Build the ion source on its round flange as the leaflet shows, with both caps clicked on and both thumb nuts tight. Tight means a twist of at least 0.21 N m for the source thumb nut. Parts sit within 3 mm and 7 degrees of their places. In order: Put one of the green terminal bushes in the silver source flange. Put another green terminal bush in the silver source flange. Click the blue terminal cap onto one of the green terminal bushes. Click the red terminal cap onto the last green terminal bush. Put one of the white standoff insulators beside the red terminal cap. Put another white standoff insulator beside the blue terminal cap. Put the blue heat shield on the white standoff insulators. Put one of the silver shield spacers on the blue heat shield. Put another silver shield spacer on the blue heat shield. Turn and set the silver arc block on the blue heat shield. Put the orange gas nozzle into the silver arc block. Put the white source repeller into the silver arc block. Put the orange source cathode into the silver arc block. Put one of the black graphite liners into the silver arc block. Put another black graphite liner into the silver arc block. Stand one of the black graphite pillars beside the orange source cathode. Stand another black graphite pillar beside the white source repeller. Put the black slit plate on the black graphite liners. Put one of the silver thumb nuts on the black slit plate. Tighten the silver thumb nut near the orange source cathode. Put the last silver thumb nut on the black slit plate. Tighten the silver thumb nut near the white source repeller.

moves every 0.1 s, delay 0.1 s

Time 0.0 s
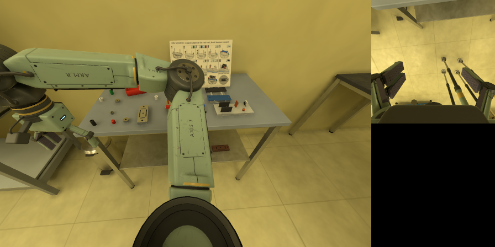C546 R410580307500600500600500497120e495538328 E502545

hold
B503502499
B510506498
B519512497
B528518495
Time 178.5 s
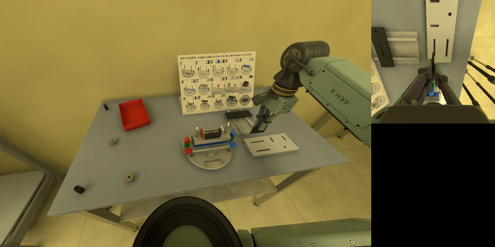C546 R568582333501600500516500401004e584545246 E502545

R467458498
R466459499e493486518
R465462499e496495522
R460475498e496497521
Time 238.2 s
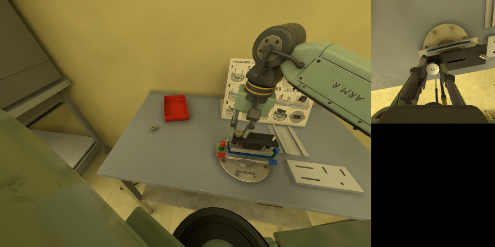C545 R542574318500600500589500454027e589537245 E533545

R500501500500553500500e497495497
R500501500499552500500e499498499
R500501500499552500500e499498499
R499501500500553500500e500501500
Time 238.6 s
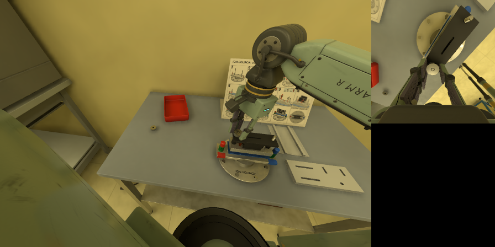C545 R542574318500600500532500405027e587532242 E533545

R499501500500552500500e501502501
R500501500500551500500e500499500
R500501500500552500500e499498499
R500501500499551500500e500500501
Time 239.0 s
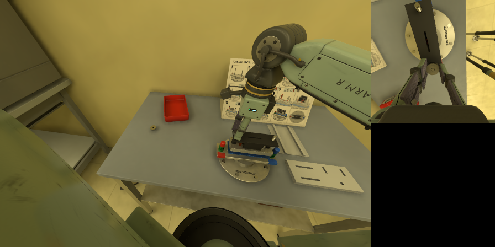C545 R541574317500600500455500411027e587532242 E533545

R500501500499552500500e501502502
R500501501500552500500e503506503
R500501501500552500500e502504502
R500501501500551501500e500500500
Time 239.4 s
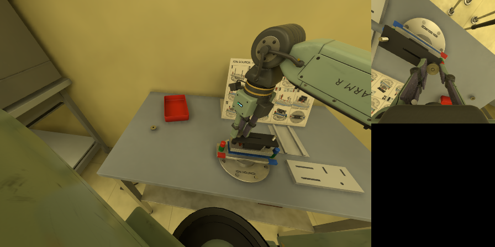C545 R541574317500600500405500469027e587533242 E533545

R500501501500551500500e501501500
R500501501500553500500e501502501
R500501501500552500500e500500500
R500501500500552500500e500499499
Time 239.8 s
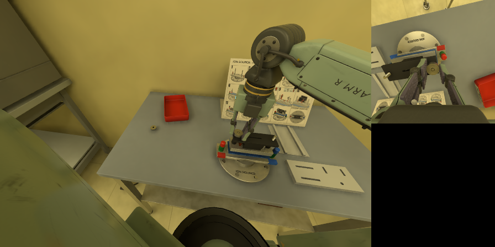C545 R541574318500600500410500544027e587533243 E533545

R501501500500551500500e501502500
R501501500500553500500e501502501
R501501500500551500500e500500500
R501501500500551500500e499498499
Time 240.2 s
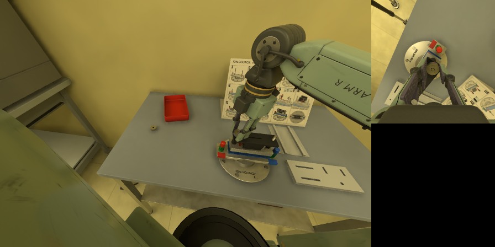C545 R541574318500600500468500595027e588533243 E533545

R501501500500550500500e495491495
R501501500500542500500e497495497
R501501500500529500500e499499499
R500501500499516500500
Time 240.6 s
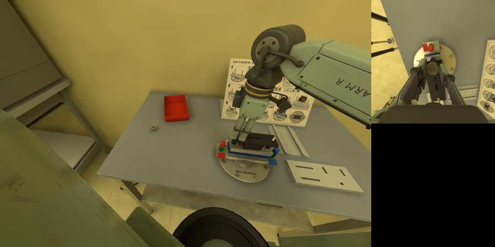C545 R541574318500600500537500593027e587531241 E533545

hold
hold
R500501500500500500511
R501500500500498500500
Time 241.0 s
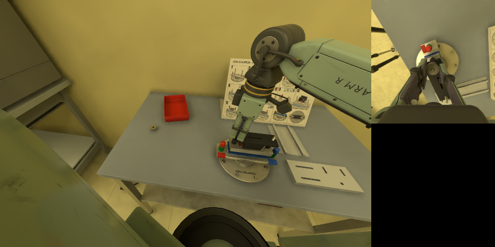C545 R541574318500600500550500587027e586530241 E533545

R500499500500489500500
R500499500500477500500
R500500500500464500500
R500500500500454500500e513529517
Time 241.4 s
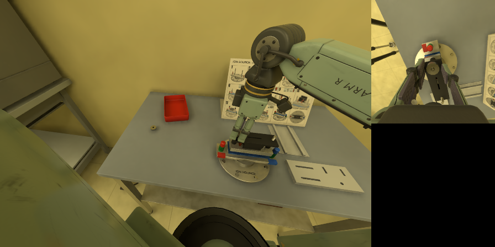C545 R542574318500600500534500594038e587533243 E533545

R499501500500449500500e509522514
R499501500500449500500e503509506
R500500500500449500500e501503502
R500500500500450500500e499498499
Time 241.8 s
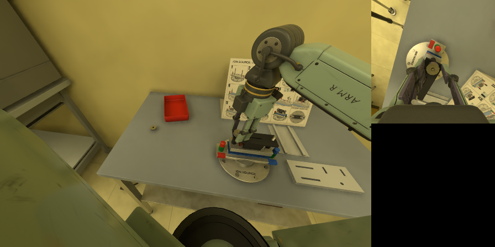C545 R541574318500600500462500593038e591541248 E533545

R500500500500449500500e499496498
R499500499500448500500e500499499
R500500500500448500500e501502500
R500500500500449500500e501502501
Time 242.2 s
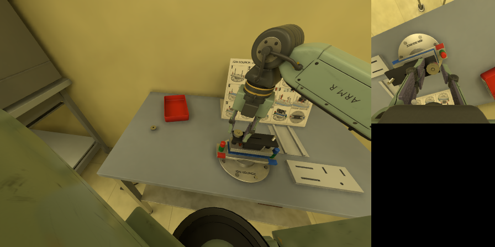C545 R541574318500600500408500540038e591541248 E533545

R500500500500450500500e501502501
R500500500501450500500e501502500
R500500500500448500500e500499498
R500500499500448500500e499497497
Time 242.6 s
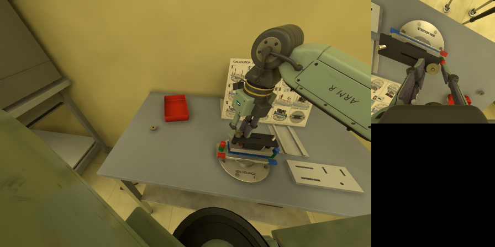C545 R541574318500600500406500465038e591542248 E533545

R500500499500449500500e500500499
R500500500500450500500e500500500
R501500500500449500500e499498498
R501500500500449500500e499497497
